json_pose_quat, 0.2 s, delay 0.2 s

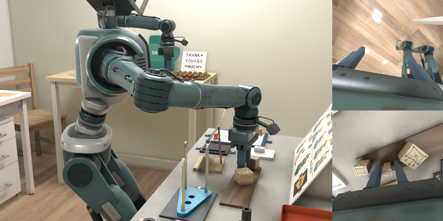R 410 -389 30, 0 0 -100, -55 -83 0, 32. L 263 403 185, 0 0 -100, 0 -100 0, 110. Base. Camera 102 -1405 473, 8 96 -25, 100 -8 0
{"right": {"position": [0.410, -0.389, 0.030], "rotation": [0.001, 0.957, -0.290, -0.001], "gripper": 0.032}, "left": {"position": [0.263, 0.403, 0.185], "rotation": [0.001, -1.000, 0.000, 0.000], "gripper": 0.110}, "base": [0.000, 0.000, 0.000]}

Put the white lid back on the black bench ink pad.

{"right": {"position": [0.411, -0.389, 0.052]}, "left": {"position": [0.263, 0.403, 0.184]}}
